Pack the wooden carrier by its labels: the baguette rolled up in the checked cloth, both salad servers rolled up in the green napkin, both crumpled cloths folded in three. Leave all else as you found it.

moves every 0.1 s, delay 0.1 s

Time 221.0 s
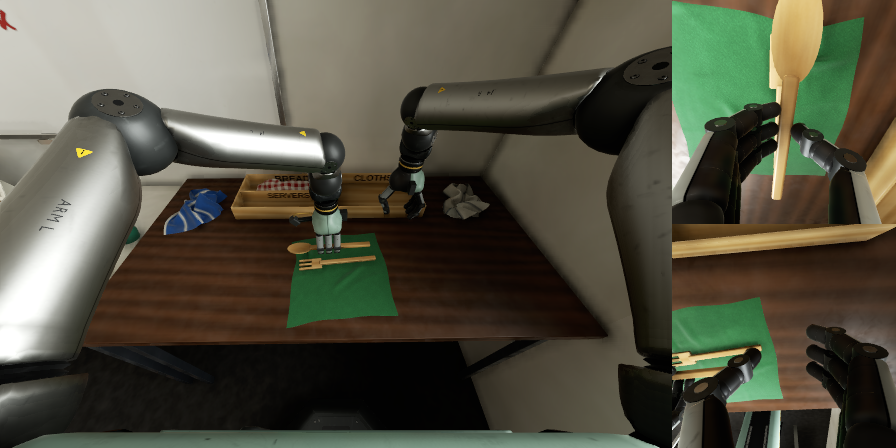C546 R550615377500600500600500501048t500466645i523532647m500532646r477532647e582520311 L496631355500600500490500600012t500516645i523488646m500487646r477487646e437531318 E500546

Li500505499r500506498
hold
hold
L505506498
L510513497500499500500
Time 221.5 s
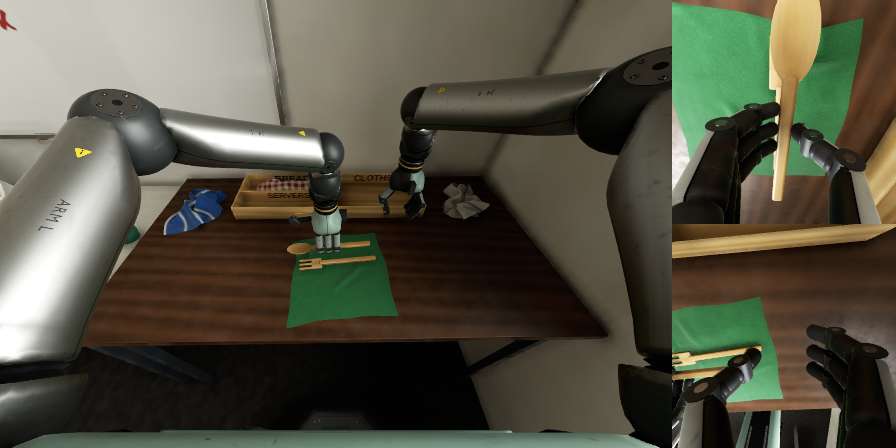C546 R550615377500600500600500501048t500466645i523532647m500532646r477532647e582520311 L496631355500600500490500600012t500516645i523487647m500487646r477487646e437531318 E500546

L512515497
L511513498500499500500
L509513498
L508512497500499500500
L505509498i500506497
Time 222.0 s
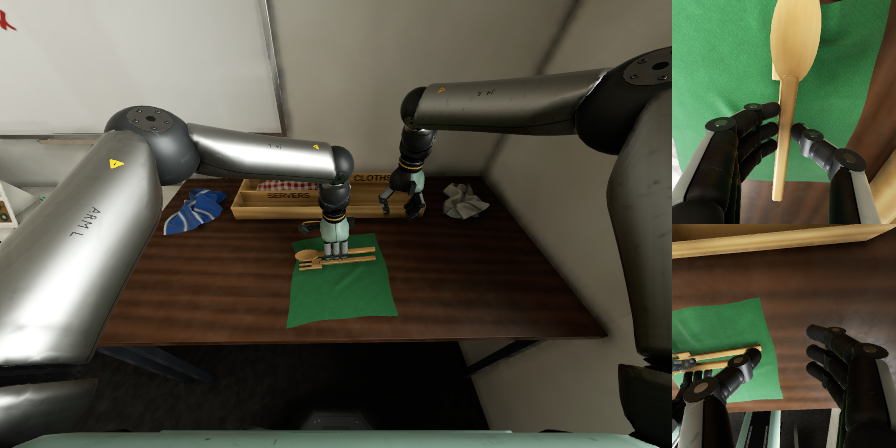C546 R550615377500600500600500501048t500466645i523532647m500532646r477532647e582520311 L502638354500600500489500599012t500516645i523487647m500487646r477487646e442536319 E500546

L503508498500499500500
L501507499501499500500
L500506499e504502500
L499506499
L499505499
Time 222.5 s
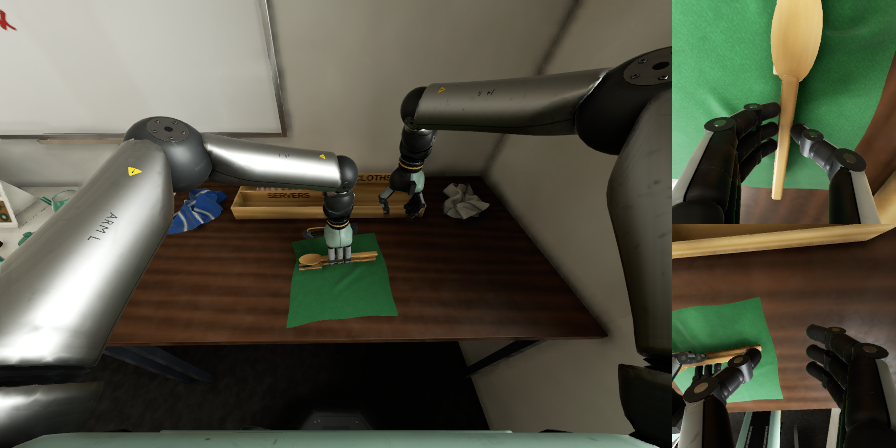C546 R550615377500600500600500501048t500466645i523532647m500532646r477532647e582520311 L504643354500600500487500599012t500516645i523487647m500487646r477487647e445539320 E500546

L499504499
L499503499
L499502499
L499502499
hold
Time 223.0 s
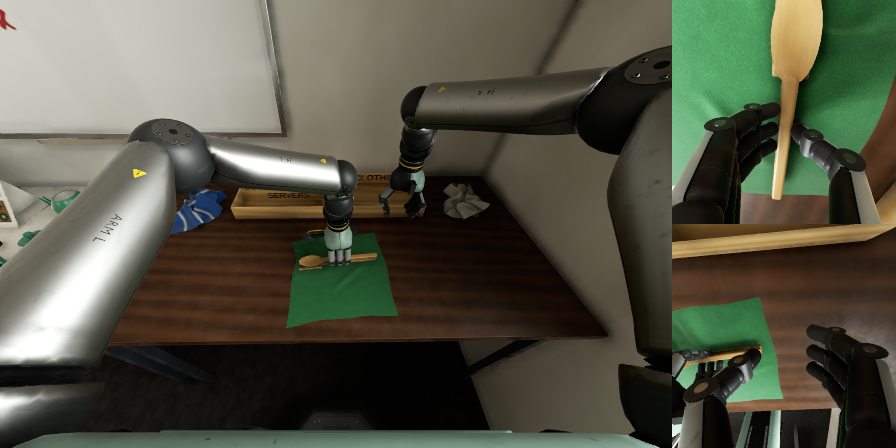C546 R550615377500600500600500501048t500466645i523532647m500532646r477532647e582520311 L504645354500600500487500599012t500516645i523487646m500487646r477487647e445540320 E500546

hold
hold
Lt500495498i500503499m500502499r500503499
Lt500499500i500501500m500501500r500501500
Lt500501500i500499500m500499500r500499500
hold
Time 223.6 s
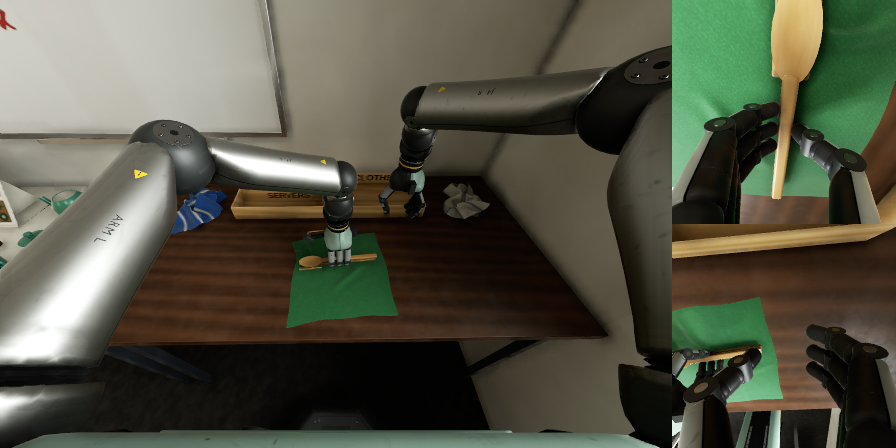C546 R550615377500600500600500501048t500466645i523532647m500532646r477532647e582520311 L504646354500600501487500599013t500517645i523487647m500486646r477486647e445540320 E500546

Lt500501500i500499500m500498500r500499500
Lt500501500i500498500r500499500
Lt500502500i500498500m500498500r500498500
Lm500498500
Li500498500r500498500
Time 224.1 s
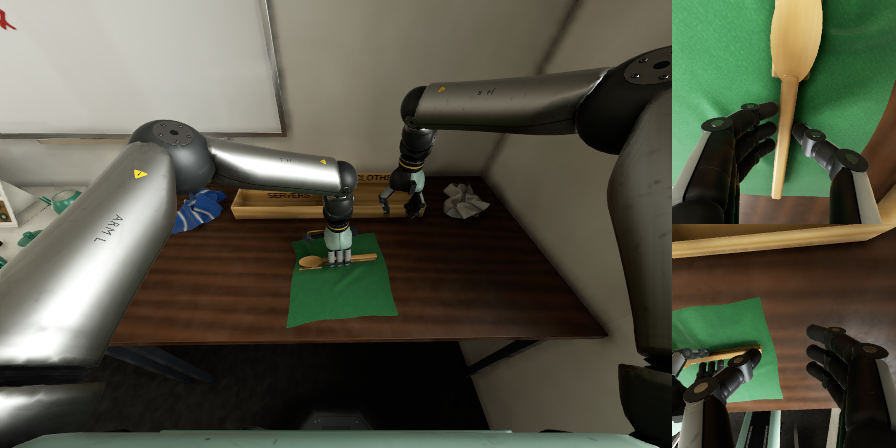C546 R550615377500600500600500501048t500466645i523532647m500532646r477532647e582520311 L504646354500600501487500599017t500519645i523485647m500484646r477484647e445540320 E500546

Li500498500
Lt500502500i500496500m500497500r500497500
Lt500505500i500494500m500494500r500494500
hold
Li500496500
hold
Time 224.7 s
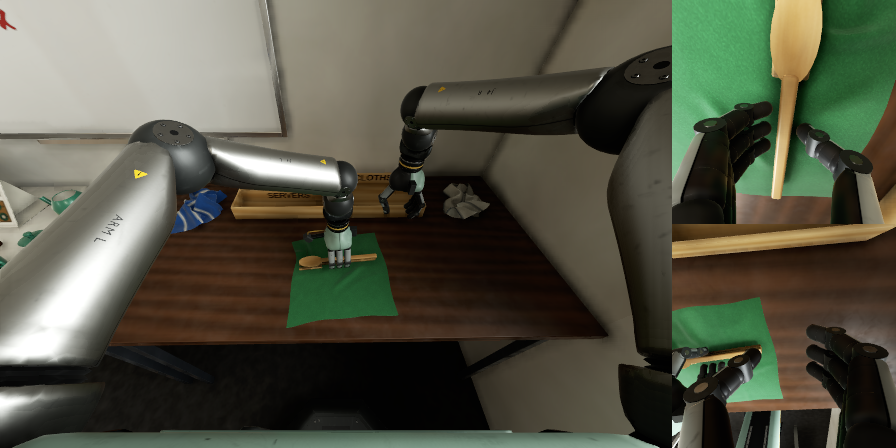C546 R550615377500600500600500501048t500466645i523532647m500532646r477532647e582520311 L504646354500600500487500599027t500523645i523478647m500478646r477478647e445540320 E500546

hold
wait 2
R496501500 L499489499500501500500t500503500i500497500m500497500r500497500
R492503501500499500500 L499479499500502500500t500506500i500494500m500494500r500494500
R490504500 L498476500500503500500t500509500i500491500m500491500r500491500
R491504500500499500500 L497479500500503500500
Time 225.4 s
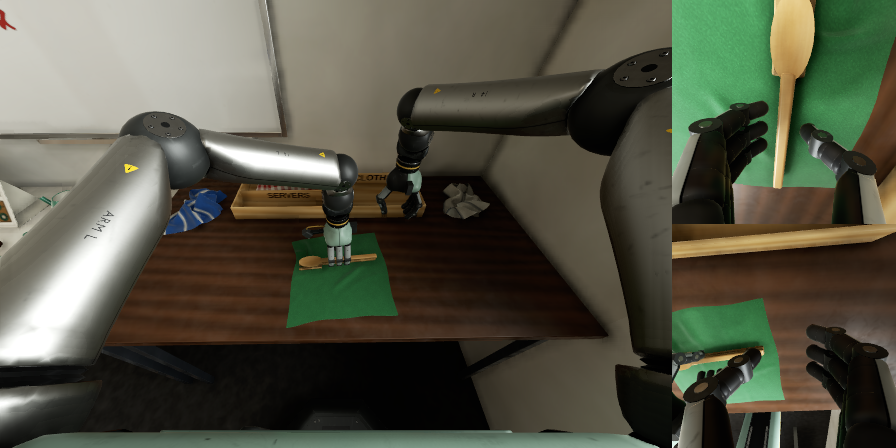C546 R548616377500600500600500502048t500466645i523532647m500532646r477532647e580521312 L503640354500600501489499599036t500528645i523474647m500474647r477474647e444537319 E500546

R492505501500499500500 L497484500500503500500
R492505501500499500500 L497488500500504500500
R492505500501499500500 L496494501499510500500
R492505500501499500500 L495498503500515500500
R492505500500498500500 L493499504500518500500
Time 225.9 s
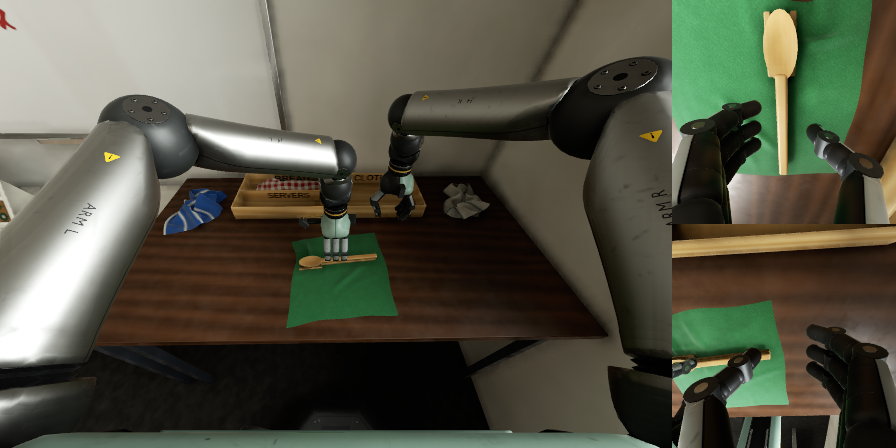C546 R544619378500600500600500504048t500466645i523532647m500532646r477532647e577523313 L502634355500600500502500600048t500534645i523468647m500468647r477468647e443532318 E500546

R492505501 L492499504500518500500
R492506500500499500500e493513506 L490499506500518500500
R493506500e493513506 L489499507500518500500
R494506500500499500500e493510504 L489499508500518500500
R493506500 L488500509500518499500
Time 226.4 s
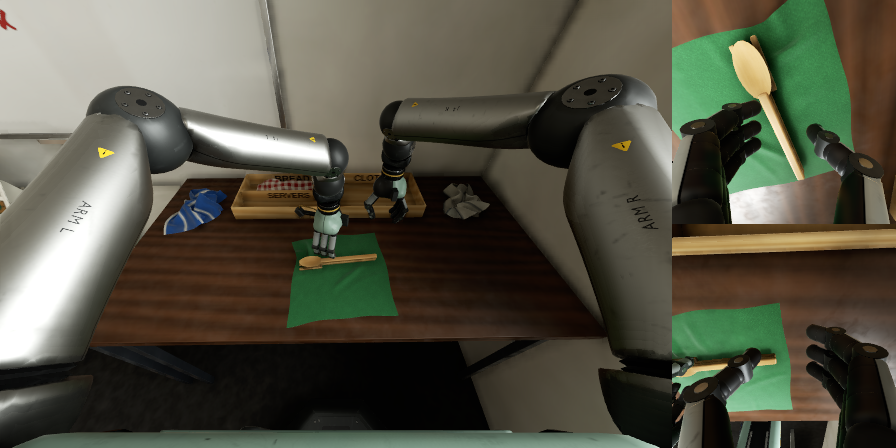C546 R539623379500600499600500506048t500466645i523532647m500532646r477532647e574527316 L497634360500600500539500592048t500534645i523468647m500468647r477468647e442529318 E500546

R493506500 L487500510500517500500
R492506500 L487500510500517500500
R493507500501499500500 L487500510501518500500
R494507500 L486499510501518500500
R494507499500499500500 L487499510500518500500e498504501
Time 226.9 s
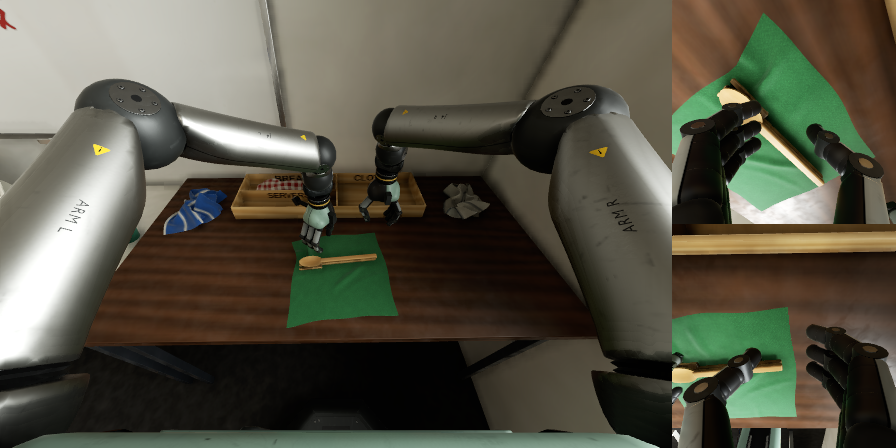C546 R536627380500600500600500508048t500466645i523532647m500532646r477532647e571530317 L490634366500600500567500575048t500534645i523468647m500468647r477468647e441528317 E500546

R494507499 L487500510500518500500e497510503
R494508500 L488501509500518500500e497511503
R494508500500499500500 L489500508500518500500e498508502
R494508500 L490500507500518500500e499508502
R494508500 L491500506500518500500e501507502
